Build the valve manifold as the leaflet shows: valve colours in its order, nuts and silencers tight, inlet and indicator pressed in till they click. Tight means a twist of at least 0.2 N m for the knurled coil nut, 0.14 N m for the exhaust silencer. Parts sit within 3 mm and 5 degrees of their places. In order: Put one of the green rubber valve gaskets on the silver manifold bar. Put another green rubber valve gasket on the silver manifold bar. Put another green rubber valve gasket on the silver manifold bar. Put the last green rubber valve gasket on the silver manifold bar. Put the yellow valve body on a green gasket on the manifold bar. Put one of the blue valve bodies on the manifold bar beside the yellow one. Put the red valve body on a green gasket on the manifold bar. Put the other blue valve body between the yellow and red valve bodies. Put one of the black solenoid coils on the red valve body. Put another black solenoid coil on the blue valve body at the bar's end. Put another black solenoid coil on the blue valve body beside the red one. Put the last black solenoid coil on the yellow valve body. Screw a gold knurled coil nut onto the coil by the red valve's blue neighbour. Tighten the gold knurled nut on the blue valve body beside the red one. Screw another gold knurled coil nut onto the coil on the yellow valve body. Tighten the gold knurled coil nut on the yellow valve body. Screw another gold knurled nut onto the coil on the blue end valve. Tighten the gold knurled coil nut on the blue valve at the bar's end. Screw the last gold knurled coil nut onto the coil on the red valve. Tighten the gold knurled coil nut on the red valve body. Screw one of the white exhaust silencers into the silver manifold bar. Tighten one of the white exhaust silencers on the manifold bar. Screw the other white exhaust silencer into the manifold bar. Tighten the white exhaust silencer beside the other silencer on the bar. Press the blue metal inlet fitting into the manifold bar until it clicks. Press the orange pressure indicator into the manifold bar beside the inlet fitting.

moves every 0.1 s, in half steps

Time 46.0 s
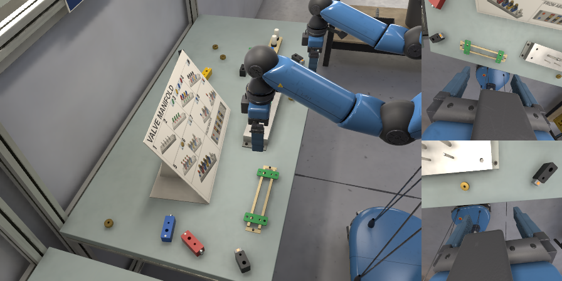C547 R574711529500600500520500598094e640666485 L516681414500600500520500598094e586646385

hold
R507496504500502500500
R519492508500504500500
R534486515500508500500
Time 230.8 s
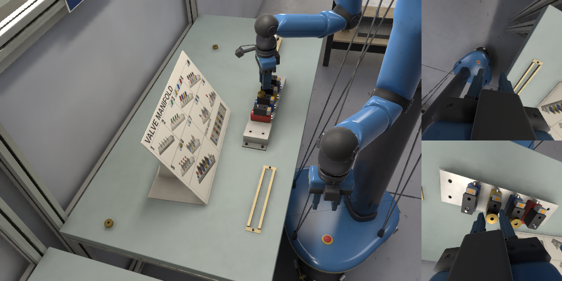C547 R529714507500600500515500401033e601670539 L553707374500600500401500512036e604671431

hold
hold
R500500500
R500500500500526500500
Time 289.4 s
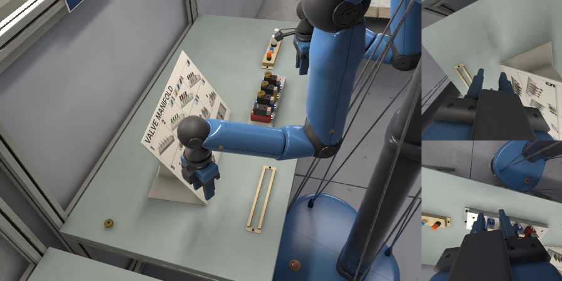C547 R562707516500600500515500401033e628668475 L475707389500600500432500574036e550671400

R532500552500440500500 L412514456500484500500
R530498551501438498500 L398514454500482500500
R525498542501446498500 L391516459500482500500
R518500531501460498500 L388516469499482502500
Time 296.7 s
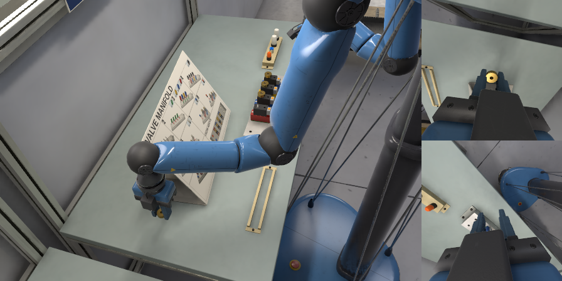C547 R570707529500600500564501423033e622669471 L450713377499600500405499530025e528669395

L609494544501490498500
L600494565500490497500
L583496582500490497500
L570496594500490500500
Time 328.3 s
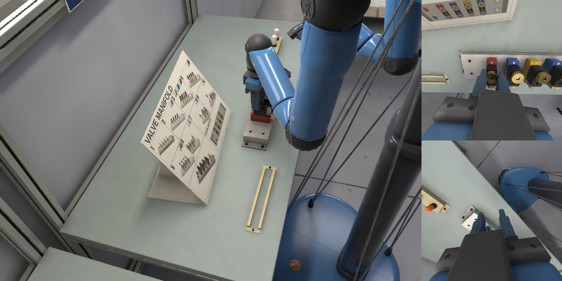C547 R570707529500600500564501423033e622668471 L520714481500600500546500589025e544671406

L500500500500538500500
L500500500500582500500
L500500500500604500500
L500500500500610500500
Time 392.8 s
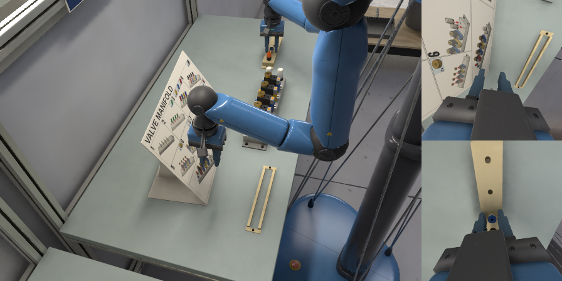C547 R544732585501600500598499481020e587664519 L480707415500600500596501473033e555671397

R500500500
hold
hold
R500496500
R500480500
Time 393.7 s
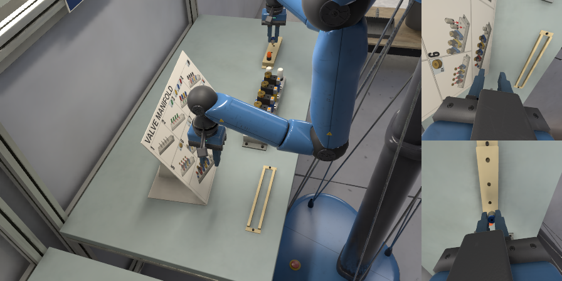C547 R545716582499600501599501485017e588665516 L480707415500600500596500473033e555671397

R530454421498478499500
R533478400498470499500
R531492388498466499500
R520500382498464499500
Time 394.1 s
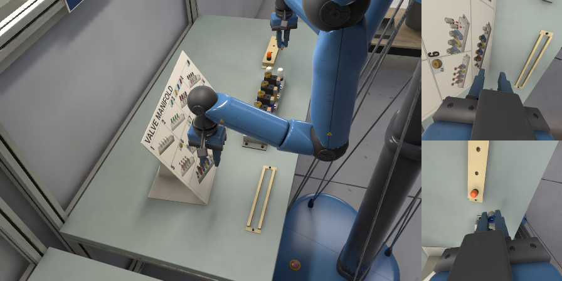C547 R552711560500600500600500508017e598670500 L480707415500600500596500473033e555671397

R510502381500462500500
R502502382500462500500
R495500381498462499500
R490500380497460500500
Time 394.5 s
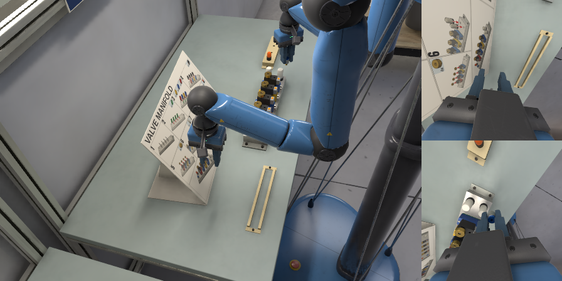C547 R552711537500600501595499532017e610671485 L480707415500600500596501473033e555671397

R490502380497460500500
R489502382497462500500
R486500382497462500500
R486500382497460500500
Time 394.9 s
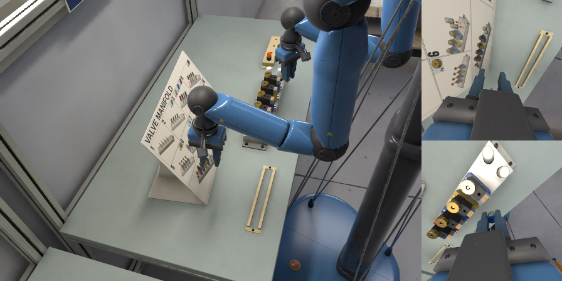C547 R549711508500600501579499561017e622670482 L480707415500600500596501473033e555671397

R484502382499460502500
R478502383499462502500
R469500384497462500500
R456500388498462499500
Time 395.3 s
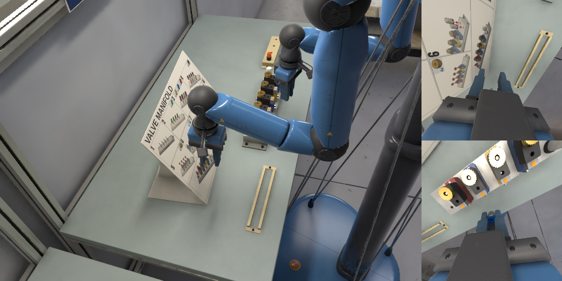C547 R544711483500600501558499582017e623670489 L480707415499600500596501473033e555671397

R442502397498464499500
R427506413497468500500
R417516428497474500500
R429536448497480500500
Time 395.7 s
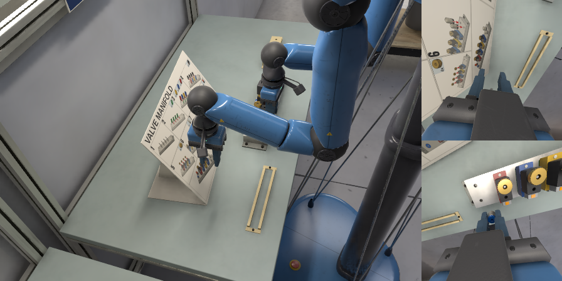C547 R530713467500600501540499592017e605671488 L480707415499600500596501473033e555671397

R452554468499486502500
R477550484
R492536494500498500500
R498518499
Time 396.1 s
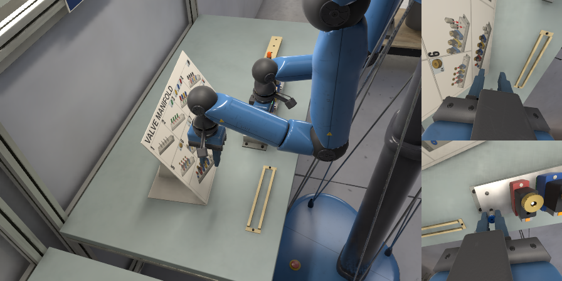C547 R523724462500600500534500594017e599671486 L480707415499600500596501473033e555671397

hold
hold
R498500499
hold
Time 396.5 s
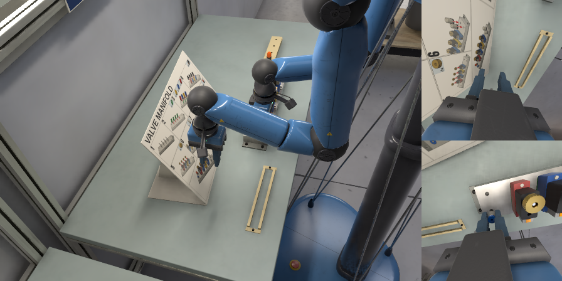C547 R523724462500600500534500594017e599671486 L480707415500600500596501473033e555671397

hold
R500508500
R497516500500500503500
R497520500
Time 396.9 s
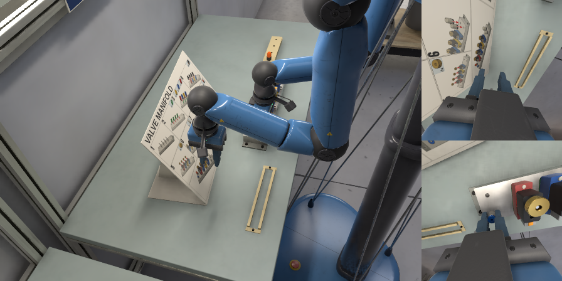C547 R523726462499600500534500594017e599671486 L480707415500600500596501473033e555671397

R500520500
R500520500
R500518500
R500526500
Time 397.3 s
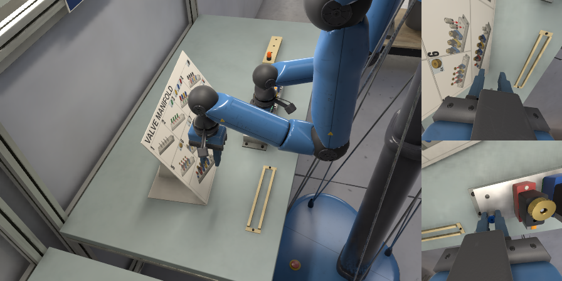C547 R523728462499600501534500594017e600671486 L481707415499600500596501473033e555671397

R500530500
R500528500
hold
hold
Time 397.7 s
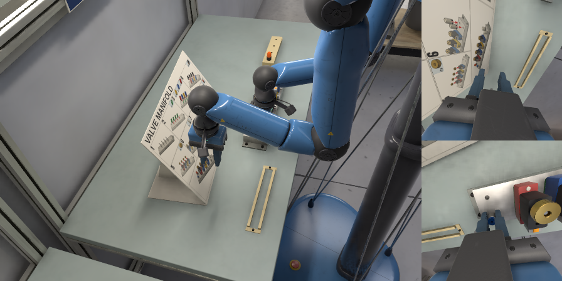C547 R523729462498600501534500594017e600671486 L481707415499600500596501473033e555671397

hold
R500512500
R500506500
R500500500
R500496500
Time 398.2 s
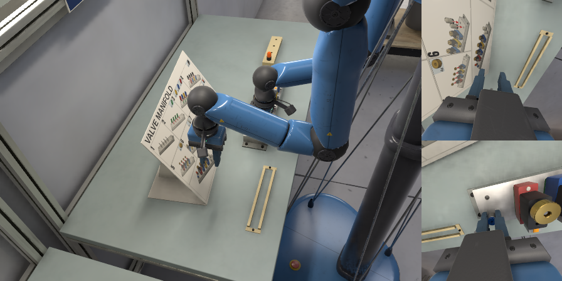C547 R523729462499600500534500594017e600671486 L480707415500600500596501473033e555671397

R500494500
hold
hold
R500494500500500500511
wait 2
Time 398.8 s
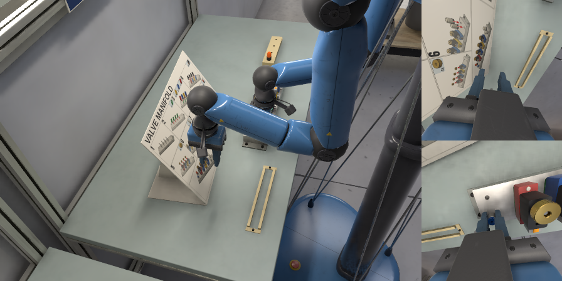C547 R523729462499600500534500594019e600671486 L480707415500600500596501473033e555671397

hold
R503498500
hold
R501490498
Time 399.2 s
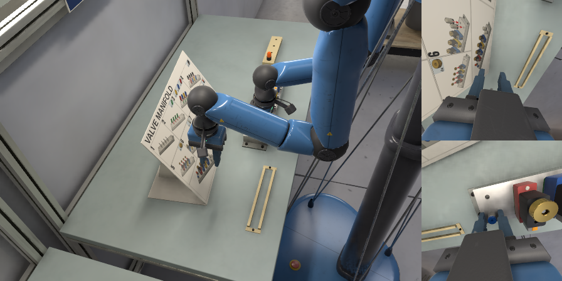C547 R523728462499600500534500594028e600671486 L480707415499600500596501473033e555671397

R500470500
R501442508
R503414518
R508410540500500497507
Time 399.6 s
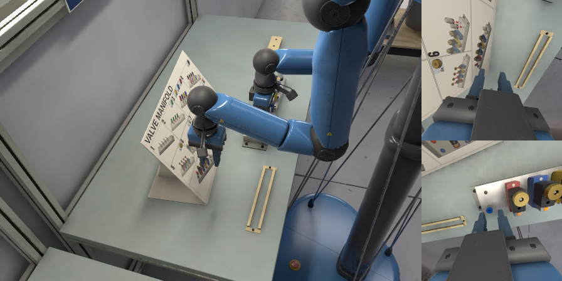C547 R523714465498600500534500594028e600671486 L480707415500600500596501473033e555671397

R512430570
R514458595
R517484611500498500500
R519500618
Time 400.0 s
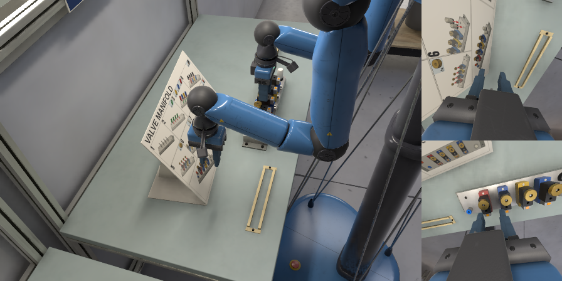C547 R526706486499600499533501594035e603671488 L480707415500600500596501473033e555671397

R520506620
R521506619
R519506618503498500500
R518506619
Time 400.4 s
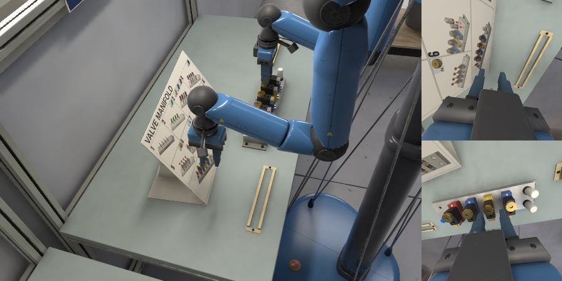C547 R531707512499600499532501595035e604671489 L480707415499600500596501473033e555671397

R517506621
R518506622
R520506620
R520506620501498498500
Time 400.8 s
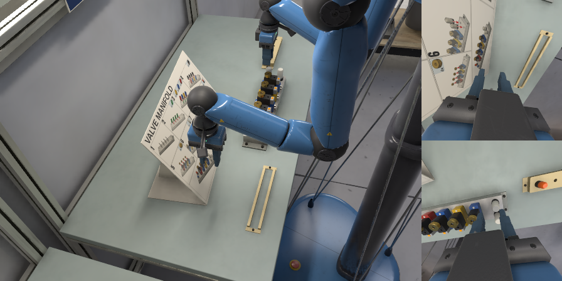C547 R534708538499600499532501595035e599671493 L480707415500600500596501473033e555671397

R520506620
R520510620
R519516618
R518530603
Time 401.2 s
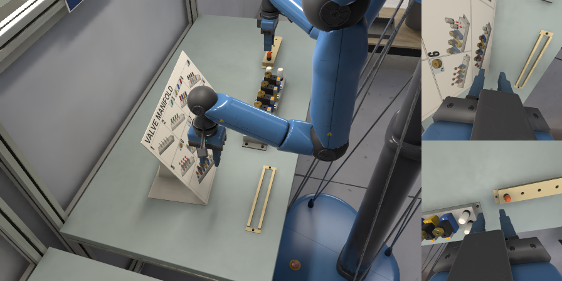C547 R538711564499600499532501595035e592669504 L480707415500600500596501473033e555671397

R514552580
R509556552503498500500
R504544524
R502528507
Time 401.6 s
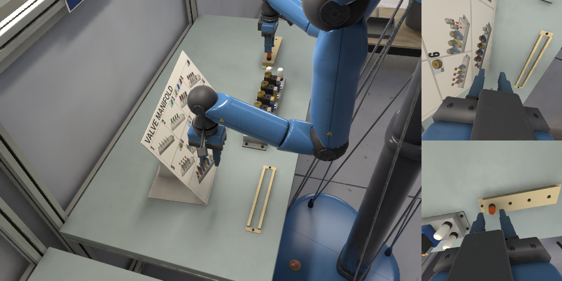C547 R540721573500600500531500595035e589667510 L480707415500600500596501473033e555671397

hold
hold
hold
hold
R499518502
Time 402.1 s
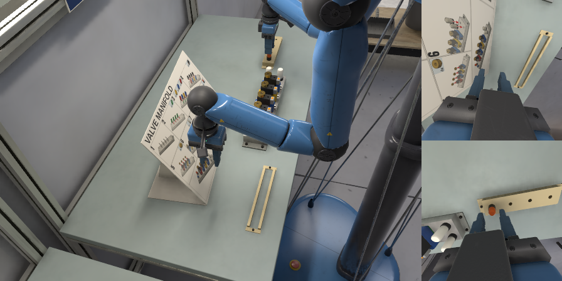C547 R540722573500600500531500595035e589667510 L480707415500600500596501473033e555671397

R499532502
R500532500
R500524500500500500465
R500512500
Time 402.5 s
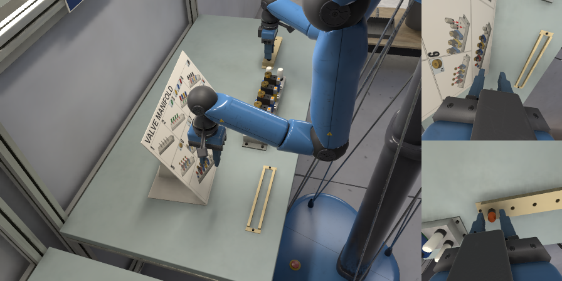C547 R540729573500600500531500595035e589667510 L480707415500600500596501473033e555671397

hold
R501500498
hold
hold
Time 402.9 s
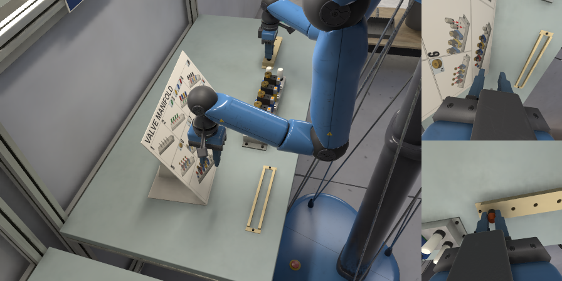C547 R540729573500600500531500595017e589667510 L480707415500600500596501473033e555671397

hold
hold
R500496500
R500482500
R497468497
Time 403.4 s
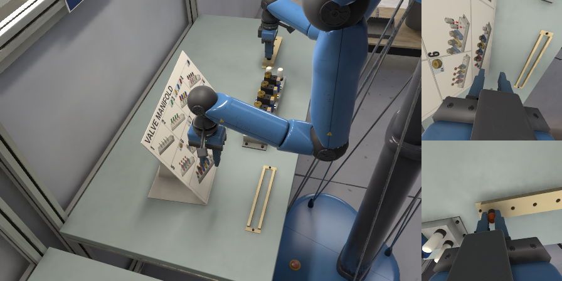C547 R540728573500600500531500595016e589667510 L480707415500600500596501473033e555671397

R478462482
R458464463
R438474440
R425488422
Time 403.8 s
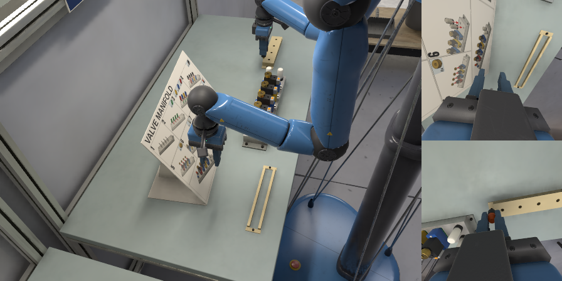C547 R533721568500600501531500595016e587667508 L480707415499600500596501473033e555671397

R426496410
R437496404
R447496398499498502500
R453496394
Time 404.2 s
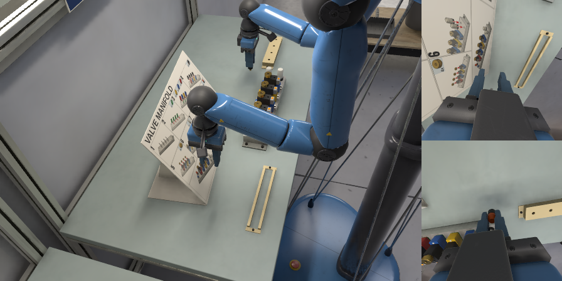C547 R517719544500600501530499595016e585668502 L480707415500600500596500473033e555671397

R459498393
R462498393498498499500
R462496390
R464496390
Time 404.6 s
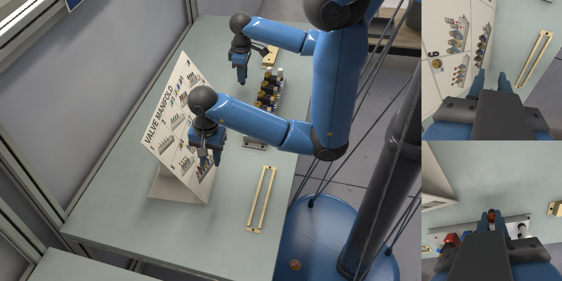C547 R509719523500600501529499596016e584668496 L480707415499600500596501473033e555671397

R467498389
R471498388
R480496387499498502500
R488496386
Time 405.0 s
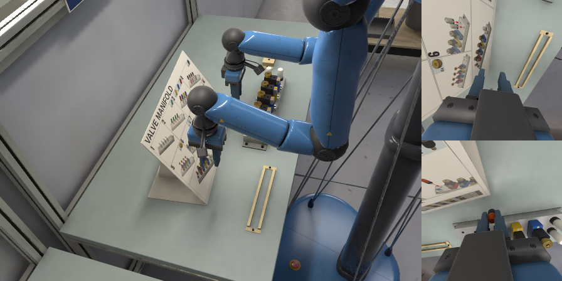C547 R502718496500600501529499596016e582668490 L480707415500600500596500473033e555671397

R510496388
R529498394
R543504408
R549510426
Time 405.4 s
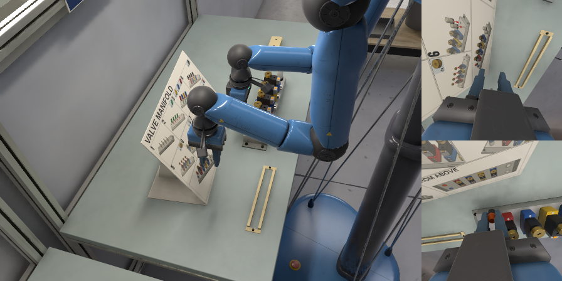C547 R507718473500600501528499596016e586669485 L480707415500600500596500473033e555671397

R537514453
R519518477
R505512491
hold
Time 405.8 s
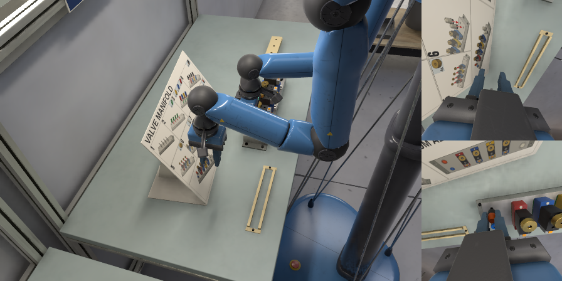C547 R513721466500600500528500596016e590670484 L480707415499600500596501473033e555671397

R500500500
hold
R502502501
R502508501
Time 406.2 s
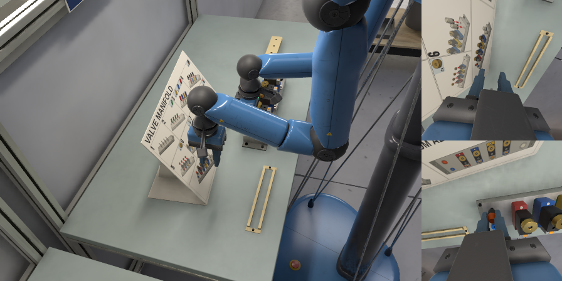C547 R512721466500600500528500596016e590670484 L480707415500600500596501473033e555671397

R500516500
R500520500
R500520500
R500518500
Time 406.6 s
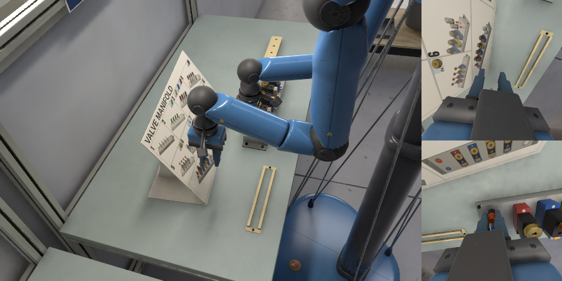C547 R513725466500600500528500596016e590670484 L480707415500600500596501473033e555671397

R500518500
R500522500
R500528500
R502530501
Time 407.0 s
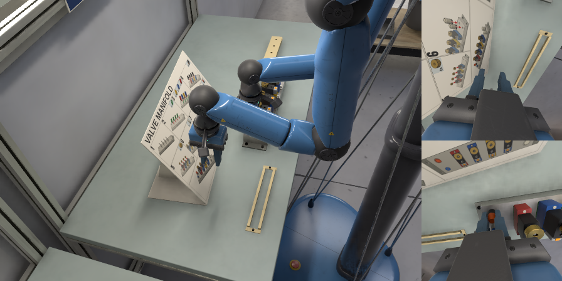C547 R512726466499600500528500596017e590669484 L481706415499600500596501473033e555671397

hold
hold
hold
R502520501
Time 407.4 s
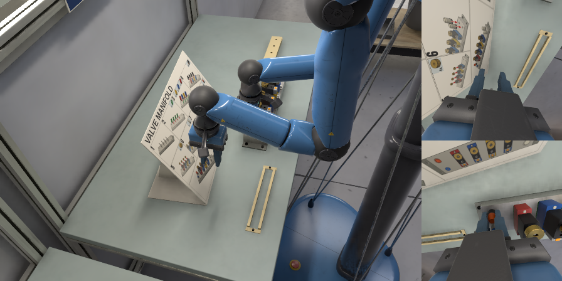C547 R512726466499600500528500596016e590670484 L481707415499600500596501473033e555671397

R502512501
R500502500
R501496498
R501494498
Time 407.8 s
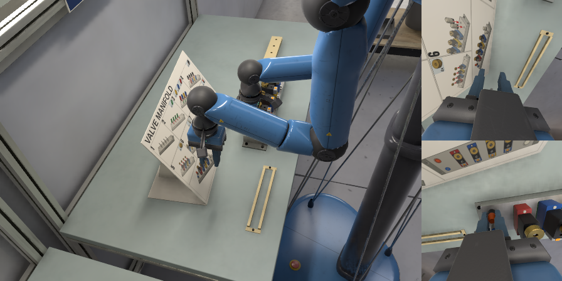C547 R512726466499600500528500596016e591670484 L480707415500600500596500473033e555671397

hold
hold
R500494500500498500511
hold
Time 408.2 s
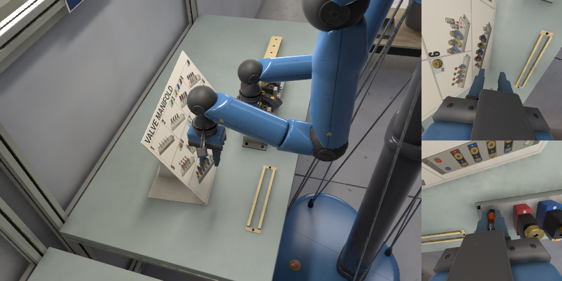C547 R512726466499600500528500596016e591670484 L480707415500600500596501473033e555671397

hold
hold
hold
hold
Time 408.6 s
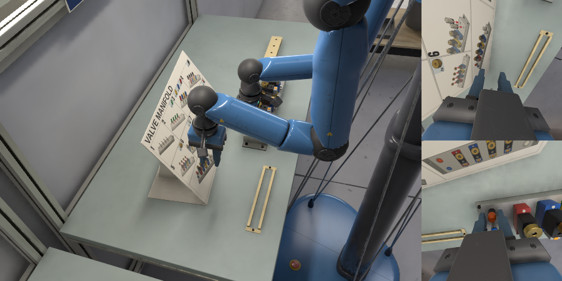C547 R513725466499600500528500596027e591670484 L480707415499600500596501473033e555671397

R500490500
R500472500
R490454509500504500500
R471440528500510500500
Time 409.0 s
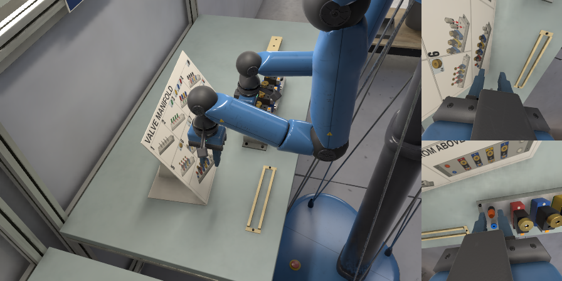C547 R511717467499600500530500595027e590670484 L480707415500600500596501473033e555671397

R452442548501514498500
R432456566500520497500
R424468572498522499500
R428478570500520500500
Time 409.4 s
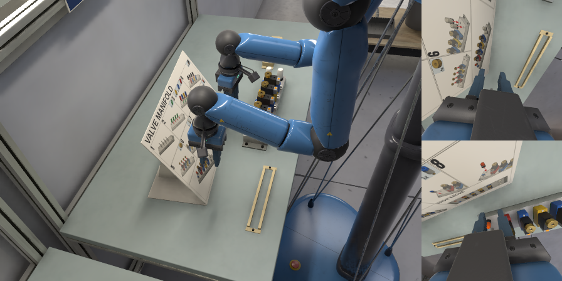C547 R496708481500600499543500590027e576666486 L480707415500600500596501473033e555671397

R444486555502516501500
R465492536502512501500
R482496519
hold
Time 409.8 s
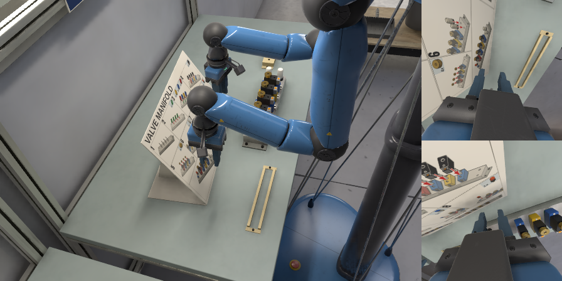C547 R489707489500600500550500587027e568663488 L480707415500600500596501473033e555671397

hold
R500500500
hold
R500500500
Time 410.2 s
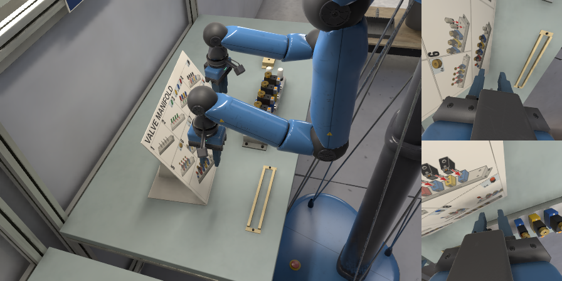C547 R489707489500600500550500587027e568663488 L480707415500600500596501473033e555671397

hold
hold
hold
hold
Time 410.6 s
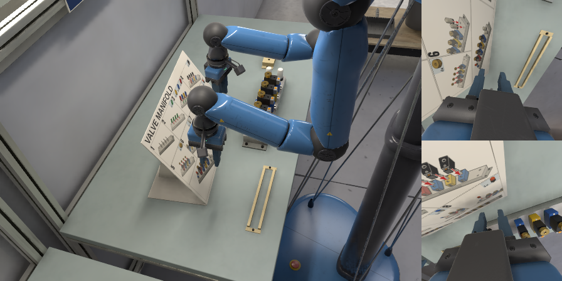C547 R489707488500600500550500587027e568663488 L480707415500600500596501473033e555671397

hold
hold
hold
hold
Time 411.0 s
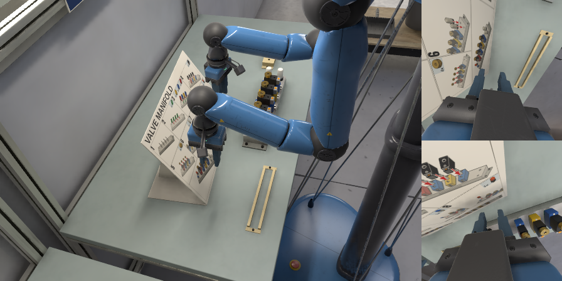C547 R489707489500600500550500587027e568663488 L480707415500600500596501473033e555671397

done
